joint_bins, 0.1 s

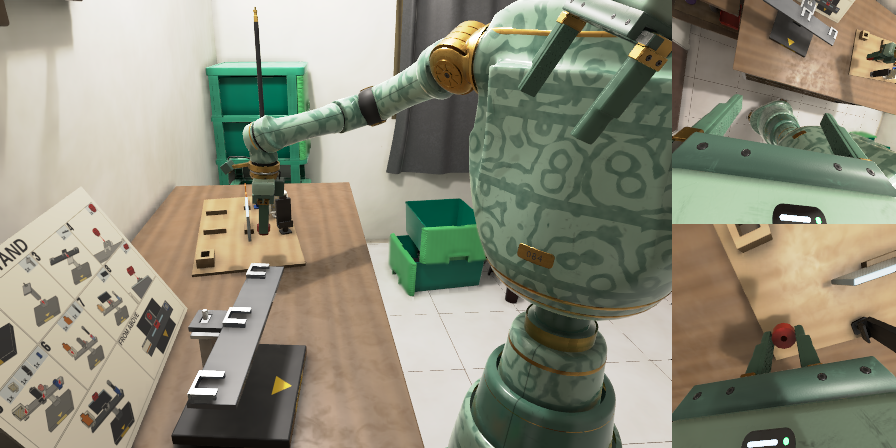R joints -24 64 23 98 93 -97 -120, 312 -573 873, 6 -4 -100, -54 -84 0, 30. L joints 107 42 -63 131 -107 106 29, 336 84 1230, 21 -38 -90, -55 -81 21, 110. Torso joints 366. Base. Camera 801 314 1302, -57 -72 -39, -78 62 0

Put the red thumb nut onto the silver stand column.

141 130 117 137 123 131 127 0 128 128 128 128 128 128 128 255 128 128 128 128
